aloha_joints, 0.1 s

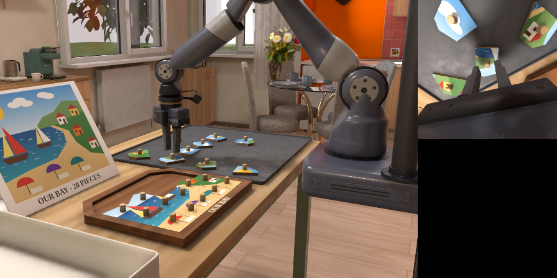R joints -13 50 76 0 54 -60, 559 112 49, -1 0 -100, -95 31 1, 30. Torso joints 505. Base. Camera -79 1138 376, 44 -87 -24, -89 -45 0
[-0.220, 0.875, 1.333, 0.000, 0.940, -1.039, 0.27, 0.505, 0.000, 0.000, 0.000]

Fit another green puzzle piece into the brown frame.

[-0.218, 0.893, 1.330, 0.000, 0.926, -1.041, 0.27, 0.505, 0.000, 0.000, 0.000]
